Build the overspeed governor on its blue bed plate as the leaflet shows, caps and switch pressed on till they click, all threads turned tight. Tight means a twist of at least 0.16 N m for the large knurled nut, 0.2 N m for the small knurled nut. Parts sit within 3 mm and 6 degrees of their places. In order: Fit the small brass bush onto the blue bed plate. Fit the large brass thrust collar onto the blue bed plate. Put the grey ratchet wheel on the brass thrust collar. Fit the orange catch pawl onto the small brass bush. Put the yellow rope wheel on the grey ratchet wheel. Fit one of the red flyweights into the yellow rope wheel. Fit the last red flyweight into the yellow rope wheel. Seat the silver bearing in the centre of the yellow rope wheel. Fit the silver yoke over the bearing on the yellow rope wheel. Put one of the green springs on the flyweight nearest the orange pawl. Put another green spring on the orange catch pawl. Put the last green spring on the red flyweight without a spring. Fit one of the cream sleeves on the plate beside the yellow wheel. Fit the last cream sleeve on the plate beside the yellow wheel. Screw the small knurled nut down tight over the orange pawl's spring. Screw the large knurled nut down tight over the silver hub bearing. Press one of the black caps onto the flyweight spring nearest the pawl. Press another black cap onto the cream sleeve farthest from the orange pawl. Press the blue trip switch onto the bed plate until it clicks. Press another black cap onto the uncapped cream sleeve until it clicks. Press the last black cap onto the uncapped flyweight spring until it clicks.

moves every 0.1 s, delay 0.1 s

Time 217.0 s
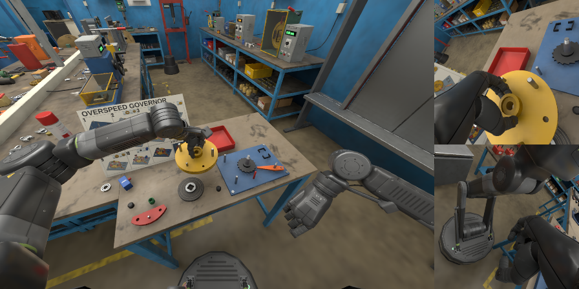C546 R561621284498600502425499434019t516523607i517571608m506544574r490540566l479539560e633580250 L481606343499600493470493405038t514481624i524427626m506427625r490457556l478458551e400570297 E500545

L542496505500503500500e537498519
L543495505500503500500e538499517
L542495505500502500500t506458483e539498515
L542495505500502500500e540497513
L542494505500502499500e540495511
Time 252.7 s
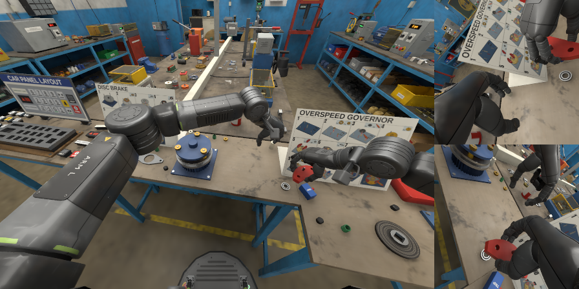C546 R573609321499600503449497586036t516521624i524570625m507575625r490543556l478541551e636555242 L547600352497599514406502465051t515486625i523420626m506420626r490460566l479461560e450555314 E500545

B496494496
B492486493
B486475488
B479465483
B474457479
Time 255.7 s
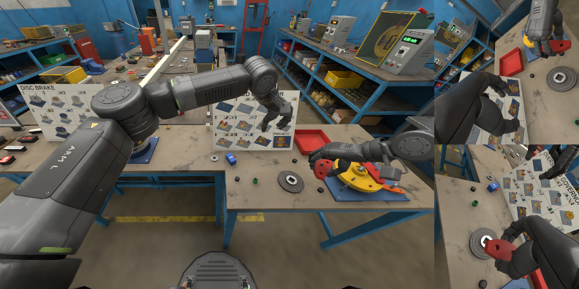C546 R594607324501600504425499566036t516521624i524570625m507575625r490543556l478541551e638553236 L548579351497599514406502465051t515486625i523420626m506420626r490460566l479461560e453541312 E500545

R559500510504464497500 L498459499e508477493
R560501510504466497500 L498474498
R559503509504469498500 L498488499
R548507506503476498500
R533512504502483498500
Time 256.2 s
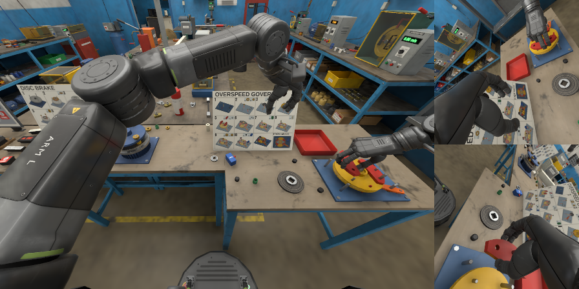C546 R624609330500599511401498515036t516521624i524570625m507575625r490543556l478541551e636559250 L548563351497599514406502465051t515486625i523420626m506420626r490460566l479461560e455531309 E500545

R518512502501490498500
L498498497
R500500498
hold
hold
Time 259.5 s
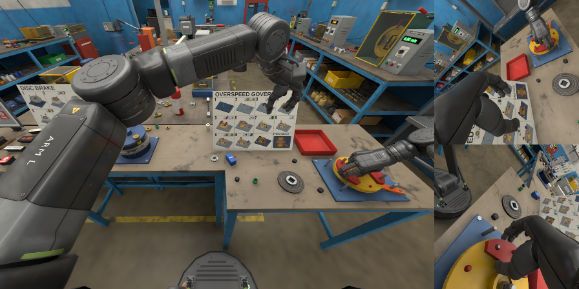C546 R635627332497599514400498495043t516518624i524574626m507579626r490543556l478541551e632567260 L548563351497599514406502465051t515486625i523420626m506420626r490460566l479461560e455531309 E500545

R498482499t500496500m500502500r500498506l500499504
R499479498t499499500m500499500r500499504
R499476498m500497500l501499506
R498476499t500501500r500498503
R498484499t500501500m500499499r500498504l501499504
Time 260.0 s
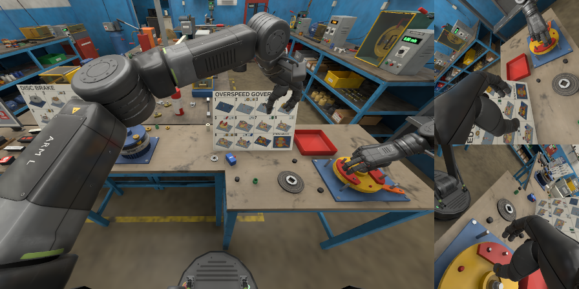C546 R635618332497599514400498496051t515513624i524579626m507580626r490541561l478540557e633564259 L548563351497599514406502465051t515486625i523420626m506420626r490460566l479461560e455530309 E500545

R499493499
Rr500500502
Rr500501501
Rr500501501
Ri499501500m500499500
Rt500494501i498508501m499490497
Rt500485501i495517501m498471479
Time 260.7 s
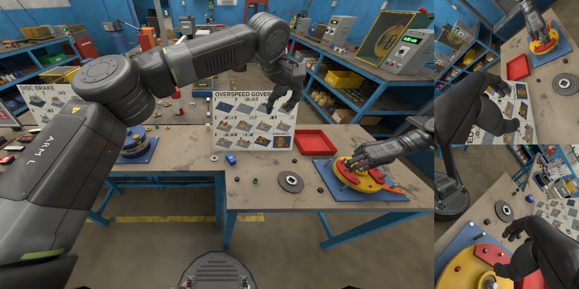C546 R635615332497599514400498495051t515514624i524579626m507580625r490540565l479539559e633563259 L548563351497599514406502465051t515486625i523420626m506420626r490460566l479461560e455530309 E500545

Rt500478499i494520499m499466460
Rt500481498i494517497m501479461
Ri496510497m501492475r500500501
Rt500495499m501499488
Rm500499494
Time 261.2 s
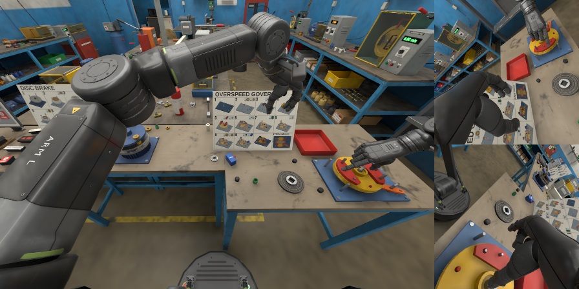C546 R635615332497599514400498495070t515489624i516605624m506544581r490540566l479539559e633563259 L548563351497599514406502465051t515486625i523420626m506420626r490460566l479461560e455530309 E500545

Rm500500496
R490496496500501500500t500506502i499495502
R476492490499502500500t500511502i500489502
R459492484499503500500t500514501i500489501
R445496478499504500500t500511500i500488497
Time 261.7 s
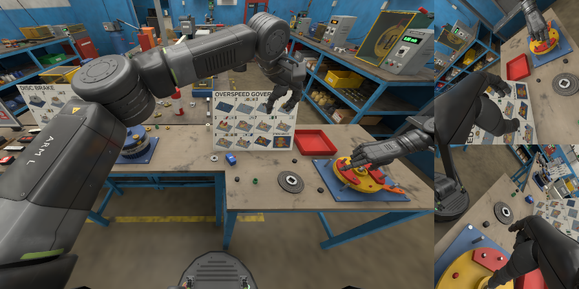C546 R631614330497599513400498497064t515492624i515600625m506543574r490540566l479539559e634562255 L548563351497599514406502465051t515486625i523420626m506420626r490460566l479461560e455530308 E500545

R436501475499505500500i500489491
R433503475499505500500i500487484
R432504477499506501500t500500497i501491486
R432505480499506501500t500504493i500497492
R431506487498507501500t500510485i500499497
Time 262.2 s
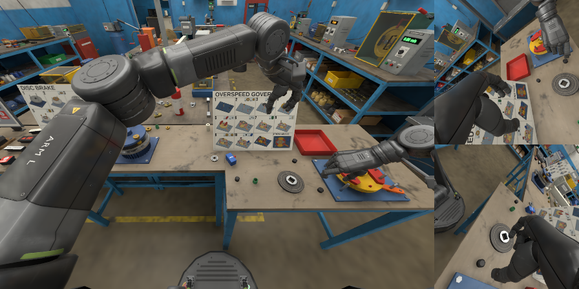C546 R601615319499599511400499505042t515504624i516579610m506543574r490540566l479539559e638556241 L548563351497599514406502465051t515486625i523420626m506420626r490460566l479461560e455531309 E500545

R431506498498507501500t500511484
R430507507498508501500t501506496i501497499r500500499e496517531
R431508514499508501500t499496504i500499500r500501500
R431508517499508500500t500501497
R433508516498508500500t499502497i500498500m500500499r500500499
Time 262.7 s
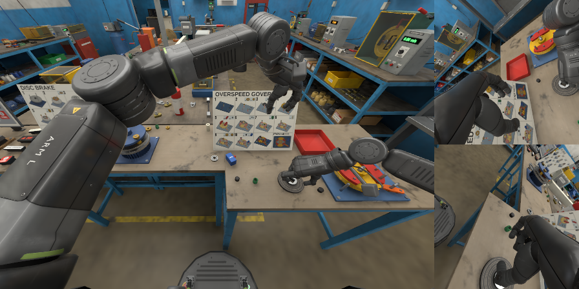C546 R567619318500600508402499518030t516514613i516576607m506543574r490540566l479539559e636561251 L548563351497599514406502465051t515486625i523420626m506420626r490460566l479461560e455530309 E500545

R433508516498508501500t500500496i500501500m501500500r499500500
R432508516499508501500t499498501i500500499m500500501e470523553
R433508516499508500500t501501497i500502500m500500501e465521552
R433508517499508500500e459520551
R433509519499508501500r501500500e454520548
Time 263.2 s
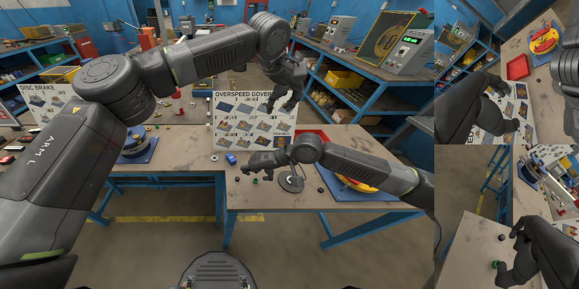C546 R533624326501600504405500531030t515515609i516577607m506543575r490540566l479539559e622574278 L548563351497599514406502465051t515486625i523420626m506420626r490460566l479461560e456530308 E500545

R435509523499508501500
R444508533499508500500
R456508546499507500500
R468509558499506501500
R479510562499505501500
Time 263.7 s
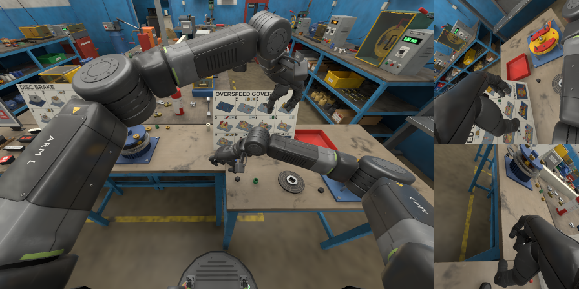C546 R504628340501600501410500543029t516517607i516578607m506543575r490540566l479539559e597581299 L549562351497599514406502465051t515486625i523420626m506420626r490460566l479461560e456530308 E500545

R486514556500505501500
R491519542500504500500
R495518525
R499510511
R501502502
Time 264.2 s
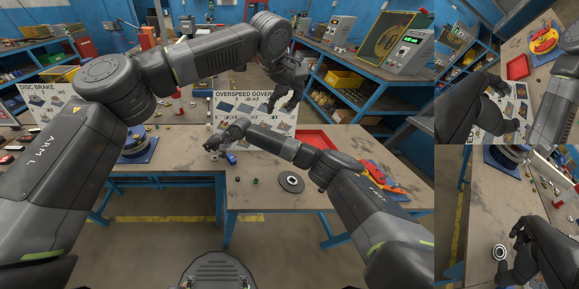C546 R496636363500600499413501549029t516517607i516578607m506543575r491540566l479539559e579584306 L549563351497599514406502465051t515486625i523420626m506420626r490460566l479461560e457530308 E500545

hold
hold
hold
hold
hold
R500499500
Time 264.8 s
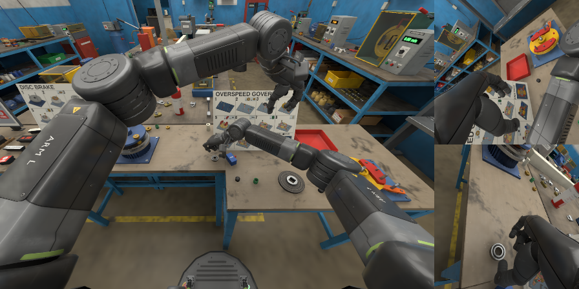C546 R496637364500600499413500549029t516517607i516578607m506543575r491540566l479539559e578584306 L549562351497599514406502465051t515486625i523420626m506420626r490460566l479461560e456530308 E500545

hold
hold
hold
R498505498
R498511497e498503499
R499514497501500500500e499504498
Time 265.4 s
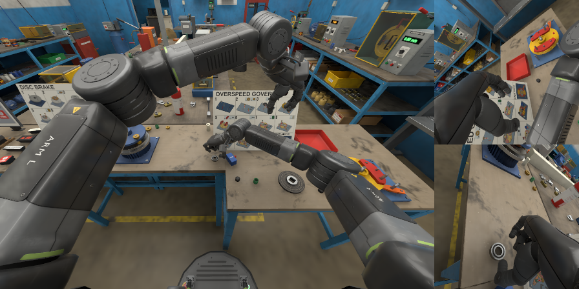C546 R496638364500600499413500549029t516517607i516578607m506543575r491540566l479539559e578584306 L549563351497599514406502465051t515486625i523420626m506420626r490460566l479461560e456530308 E500545

R499512498
R500510498
R499507498t500502500i500497500
R499504499t500505500i500495500
R499502499
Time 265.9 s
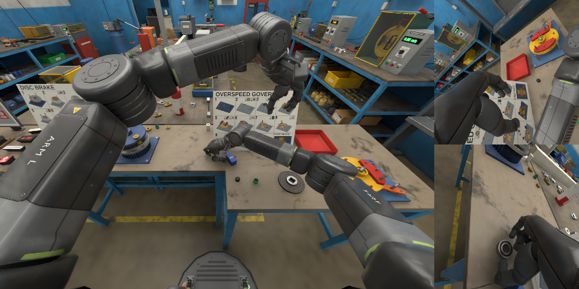C546 R496644364500600500413500549027t516518607i516576607m506543575r491540566l479539559e578587305 L549563351497599514406502465051t515486625i523420626m506420626r490460566l479461560e456530308 E500545

Rt501504500i501495500
R499499499i501495500
Ri500495500
Rt500501500i500495501
Rt500503500i500500501
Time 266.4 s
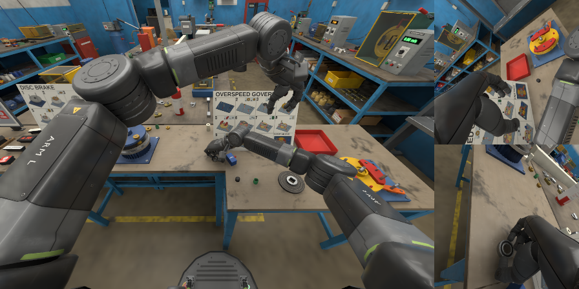C546 R496645364500600500413500549018t517523607i517569608m506543575r491540566l479539559e577587305 L549563351497599514406502465051t515486625i523420626m506420626r490460566l479461560e456530308 E500545

Rt499501499i500499499m500500499
Rt500504498i501496497m500500498r500500498l500500499
Rt500506498i501492497m500500497r500500497l501500497
Rm500500497
R499496499t501507498i502491497m500500497r500500497l501500497
R499492499t501508498m500500497r499500497l500500497
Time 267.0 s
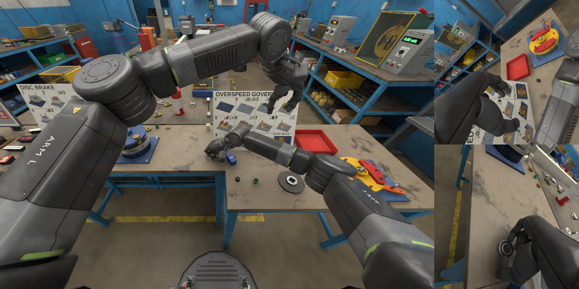C546 R496644364500600500413500549017t517524606i517568608m506544572r491540563l479539557e577587305 L549563351497599514406502465051t515486625i523420626m506420626r490460566l479461560e456530308 E500545

R501486496m500500497
R504483490500501500500m500500497r500500497l500500498
R509483482500502500500t500508497m500500497l500501498
R514485475500502500500m500500497r500501497
R519487469500502500500
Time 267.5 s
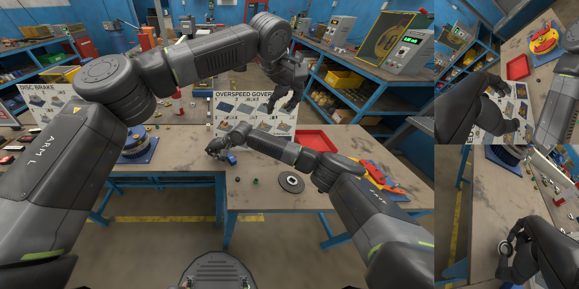C546 R498639361500600500413500550016t517524607i518567608m506544567r490540559l479539553e582585304 L549563351497599514406502465051t515486625i523420626m506420626r490460566l479461560e456530308 E500545

R525489466499503500500m500500497l500501499
R534489468499503500500m500501498r500501499l500501499
R545489472500504500500e546490474
R554489478500505500500e548486469
R561489482499506500500m500501499r499501499l500501499e547484464
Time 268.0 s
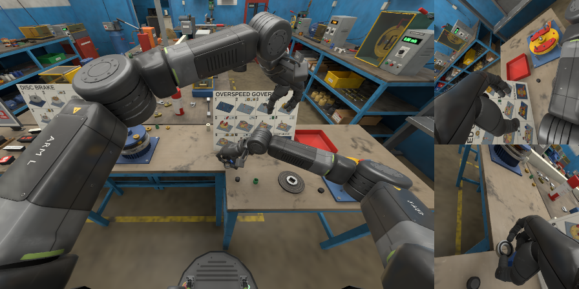C546 R513633346499600501416499555017t517524607i518567608m506544563r490542557l478541552e602583295 L549563351497599514406502465051t515486625i523420626m506420626r490460566l479461560e456530308 E500545

R565488485499506500500e545482459
R568488486499506500500e543480455
R566489486499507499500e538478454
R566488487500507499500
R566489487500507500500
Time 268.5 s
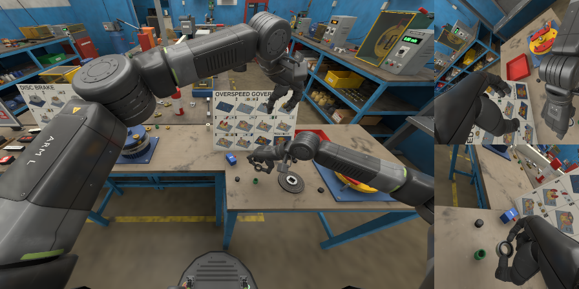C546 R546628339499600500423499564017t517524607i518567608m506545562r489542556l478542551e625573274 L549563351497599514406502465051t515486625i523420626m506420626r490460566l479461560e456530308 E500545

R567489487500507500500
R566489486499508500500
R567488486499508499500
R566489488500507500500
R568489491500507500500
